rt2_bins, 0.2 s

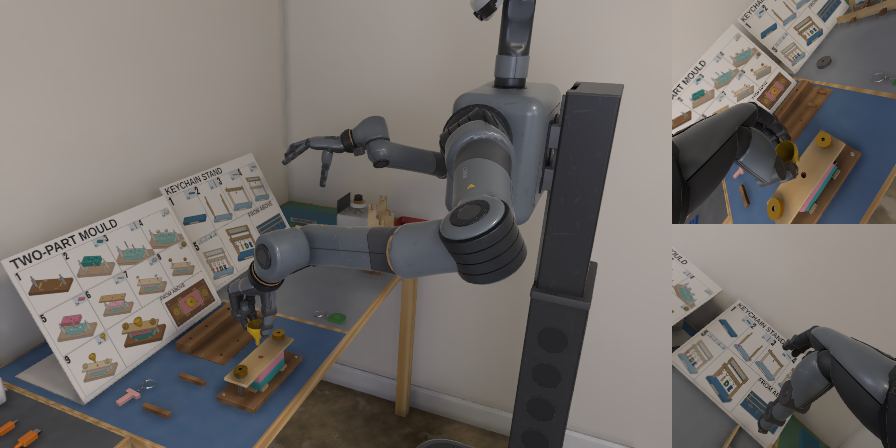R 589 -101 273, 49 13 -86, 83 22 50, 96, tips 17 -13 122, 29 106 123, 6 107 125, -18 107 121. L 400 409 115, 0 0 -100, -95 33 0, 31, tips 16 -22 124, 26 -69 125, 6 -68 125, -13 -42 58. Camera -159 1156 682, 43 -83 -36, -89 -46 1

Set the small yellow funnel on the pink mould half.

0 128 128 128 128 128 128 0 128 128 128 128 128 128 128 128 128 128 128 128 118 136 126 128 128 129 212 128 128 128 128 128 128 128 128 128 128 128 128
